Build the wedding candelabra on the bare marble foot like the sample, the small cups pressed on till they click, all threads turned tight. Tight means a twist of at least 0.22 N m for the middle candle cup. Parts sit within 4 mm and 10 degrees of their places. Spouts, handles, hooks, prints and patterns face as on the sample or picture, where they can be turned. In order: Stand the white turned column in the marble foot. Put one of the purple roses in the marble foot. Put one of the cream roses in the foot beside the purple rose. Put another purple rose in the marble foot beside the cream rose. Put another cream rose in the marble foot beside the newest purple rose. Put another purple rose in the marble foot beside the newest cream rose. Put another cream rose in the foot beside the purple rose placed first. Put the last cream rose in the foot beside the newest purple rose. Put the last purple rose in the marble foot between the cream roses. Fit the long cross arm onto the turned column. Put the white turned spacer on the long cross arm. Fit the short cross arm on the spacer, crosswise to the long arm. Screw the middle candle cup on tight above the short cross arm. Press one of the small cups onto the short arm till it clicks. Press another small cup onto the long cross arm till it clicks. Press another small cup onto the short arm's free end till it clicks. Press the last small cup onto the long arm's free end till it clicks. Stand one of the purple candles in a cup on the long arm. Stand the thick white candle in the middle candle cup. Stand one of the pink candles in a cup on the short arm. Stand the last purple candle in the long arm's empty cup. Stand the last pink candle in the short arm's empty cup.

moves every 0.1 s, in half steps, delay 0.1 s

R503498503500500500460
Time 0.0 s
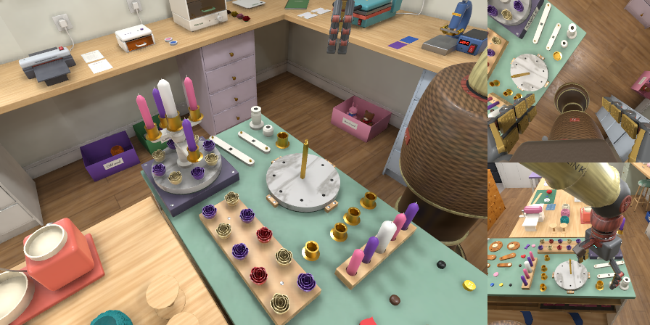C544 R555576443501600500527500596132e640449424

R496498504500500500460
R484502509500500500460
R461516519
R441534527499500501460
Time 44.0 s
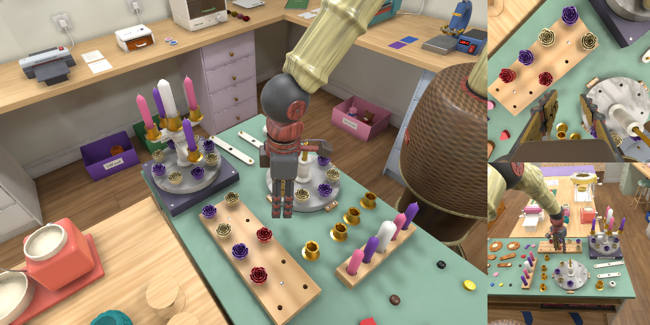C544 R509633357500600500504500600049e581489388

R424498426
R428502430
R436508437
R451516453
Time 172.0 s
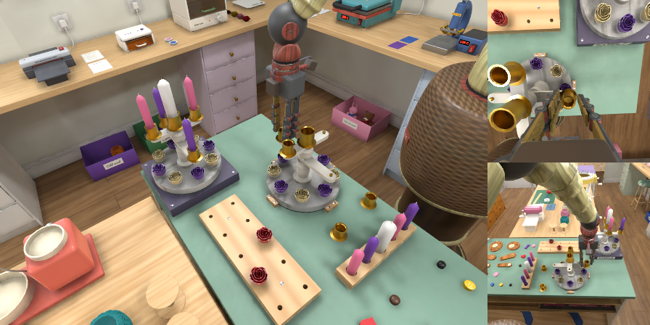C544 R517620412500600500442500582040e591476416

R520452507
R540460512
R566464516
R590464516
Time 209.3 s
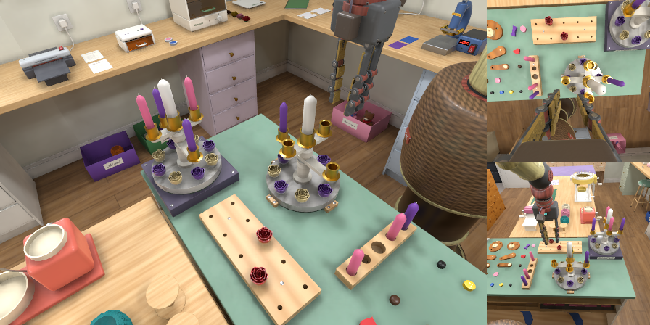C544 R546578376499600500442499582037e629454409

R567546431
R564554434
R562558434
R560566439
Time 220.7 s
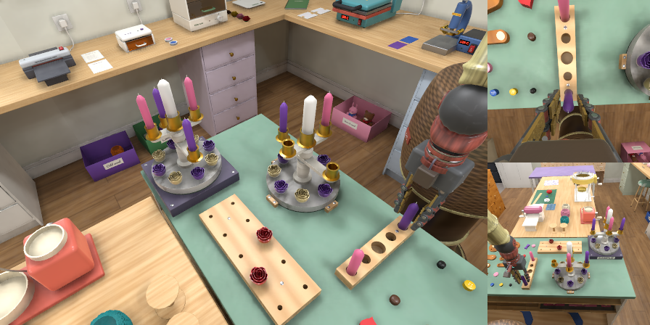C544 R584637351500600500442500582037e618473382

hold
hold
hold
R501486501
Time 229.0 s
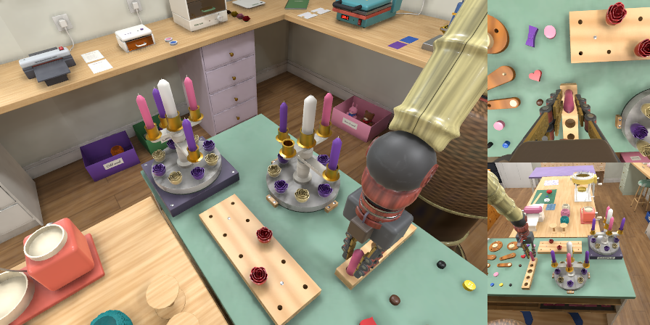C544 R547637324500600500442500582023e599488369

hold
hold
R501488501500500500492
R503476503
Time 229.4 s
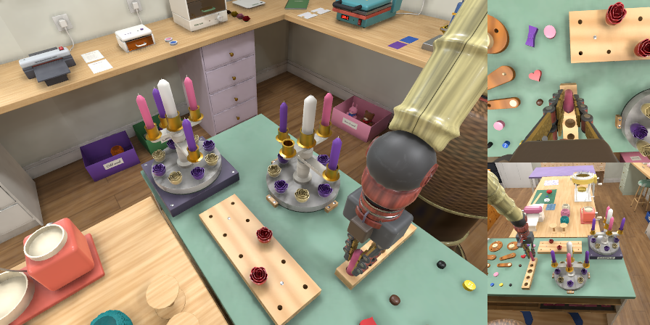C544 R547637324500600500442500582018e599488369

R503456503
R502442504
R495426514
R488416532
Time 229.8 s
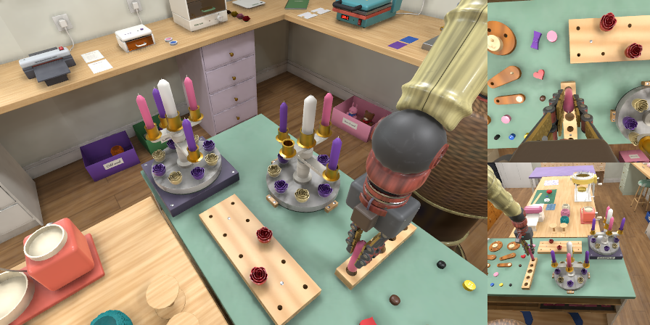C544 R546628325500600500442500582018e602483371

R480412549
R474414562
R468420571501500501500
R464424576
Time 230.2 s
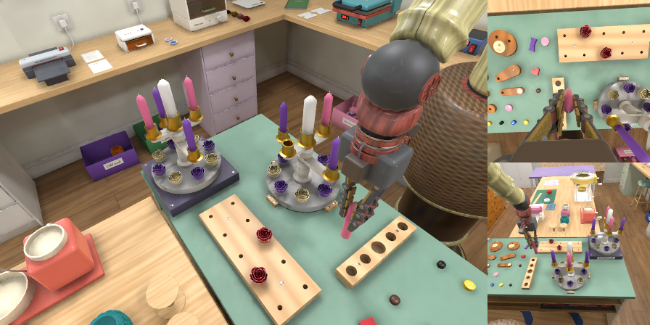C544 R541610336500600499443501582018e606473381

R463430580
R463436583
R462440587
R459444590
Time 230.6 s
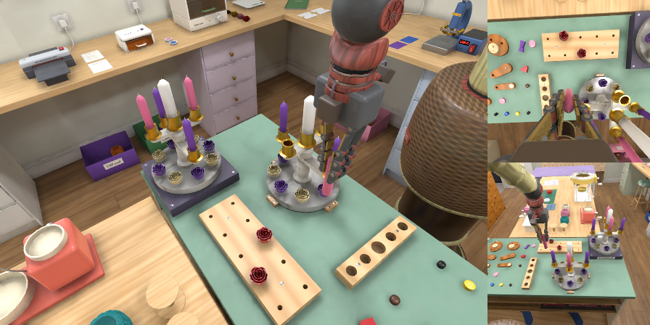C544 R533596353499600499442500582018e609466392

R458452591
R458458591
R459468587
R465480581
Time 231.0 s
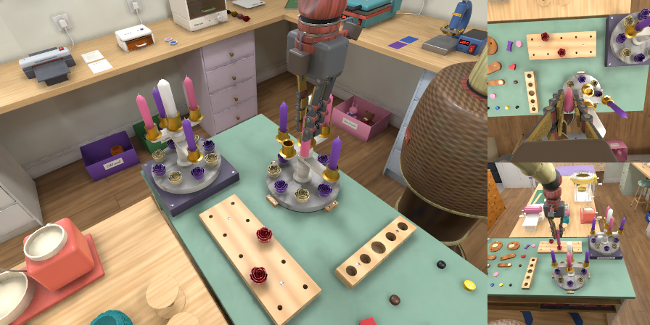C544 R523586372500600499443501582018e609463402

R472496564
R482510543
R491518522
R500518506
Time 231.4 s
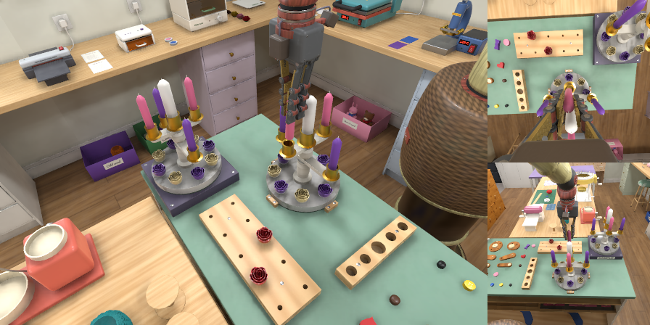C544 R517587384500600500443500582018e606463406

R503510500
hold
hold
hold
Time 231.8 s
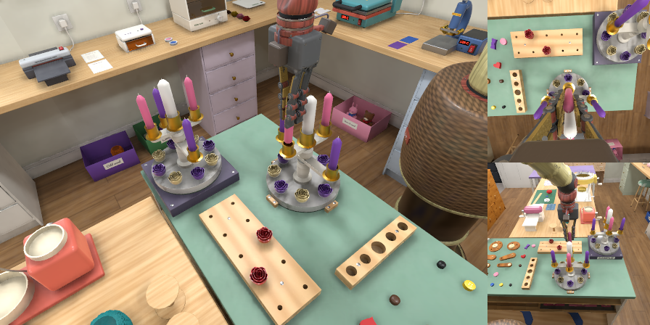C544 R517589384500600500442500582018e605464406

hold
R503500503
R506504503
R506514503
R504522501
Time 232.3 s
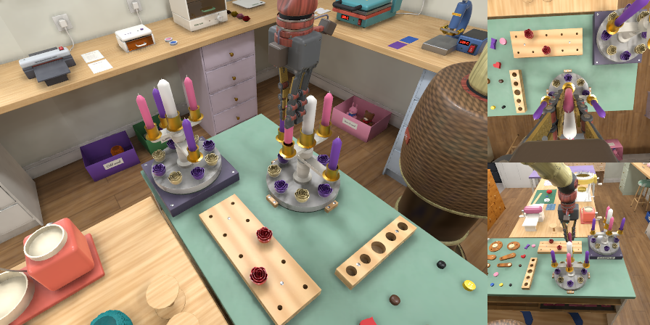C544 R517590384500600500442500582018e605465406

R501526501
R501526501
R503526503
R503522503
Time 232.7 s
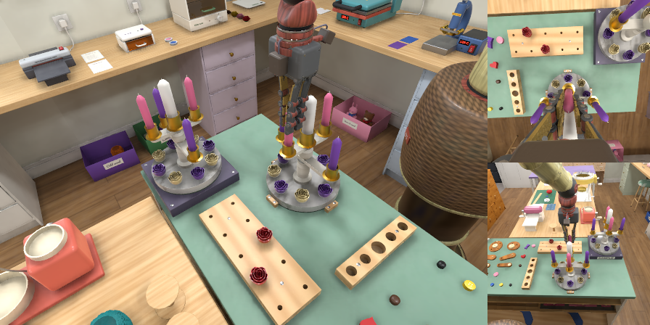C544 R517595384500600500442500582018e603466406

hold
R504510501
hold
hold
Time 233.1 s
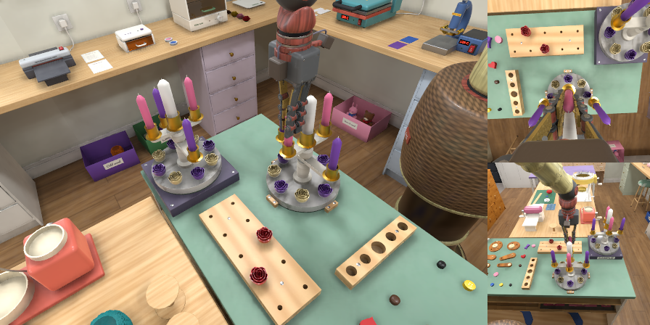C544 R517596384500600500442500582018e602467406

R504508501500500500515
hold
hold
hold
R504506501
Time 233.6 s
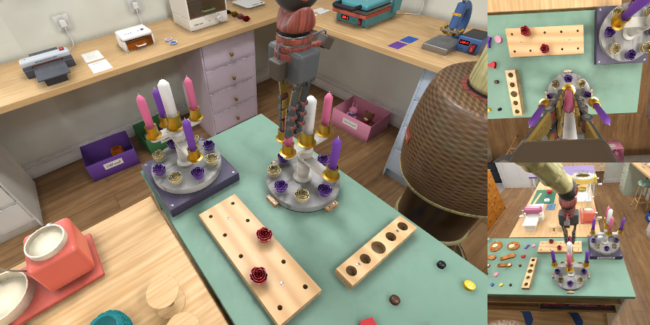C544 R517597384500600500442500582021e602467405

hold
hold
hold
hold
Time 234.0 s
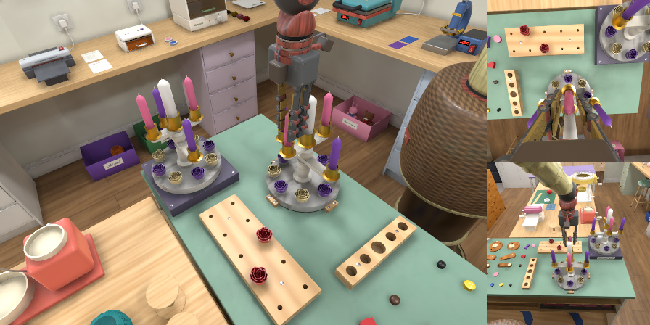C544 R518598384500600500442500582033e602467405

hold
R501478501
R503454503
R503422503
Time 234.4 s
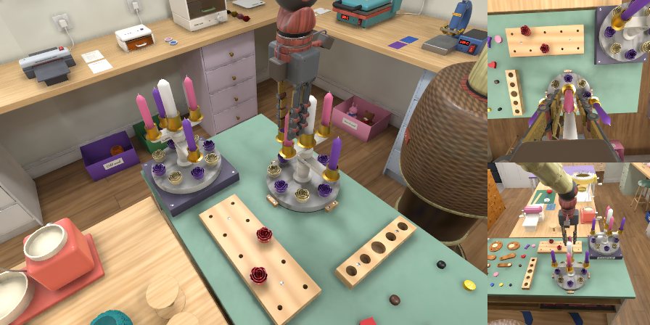C544 R517595384500600500442500582033e602467406

R506402503
R511408502
R524432506
R542450511
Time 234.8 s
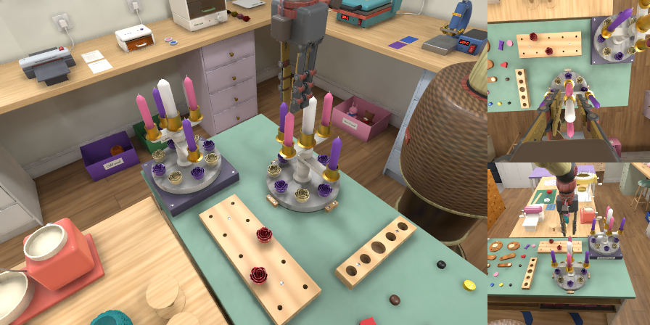C544 R519577385499600500442500582033e610461408

R557456514
R556460513
R546468512
R529486507
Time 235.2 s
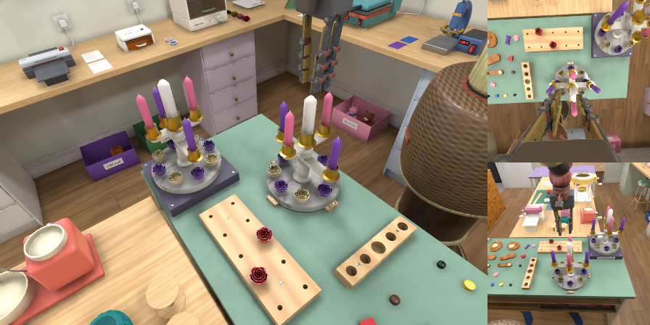C544 R530568387499600500442500582033e622455410

R514500505
hold
hold
R504496501
